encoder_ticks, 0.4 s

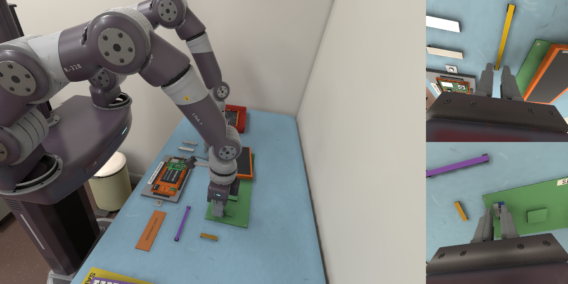R joints -12 36 23 85 0 35 18, 489 -96 32, 1 1 -100, 11 99 1, 18. L joints 5 25 33 95 28 32 -124, 428 166 31, -2 -25 -97, 100 -8 0, 19. Torso joints 653. Base. Camera 494 -506 540, -7 82 -57, 99 13 7
1911,2460,2306,3019,2051,2444,2253,18,2105,2331,2425,3131,2362,2416,641,19,653,0,0,2048

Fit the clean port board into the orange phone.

1908,2475,2311,3012,2043,2432,2258,18,2105,2331,2425,3132,2362,2416,641,19,653,0,0,2048
